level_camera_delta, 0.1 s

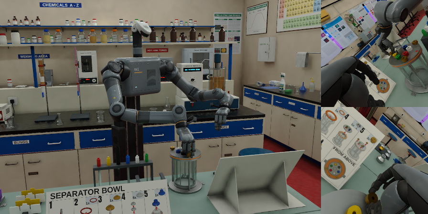R 137 517 1354, 0 100 0, 26 -1 -97, 8, tips 15 29 123, 25 62 125, 6 45 63, -14 43 56. L 333 449 1590, -13 94 -32, 33 35 88, 19, tips 16 -22 123, 26 -71 125, 6 -44 74, -13 -41 66. Base. Camera 730, 0 20 98, 100 2 0

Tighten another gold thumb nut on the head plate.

R500499500500499500492t505513496i499488496m500500500r500500500 L500500500t500500500i500500500m500500499r500500500 B500500500
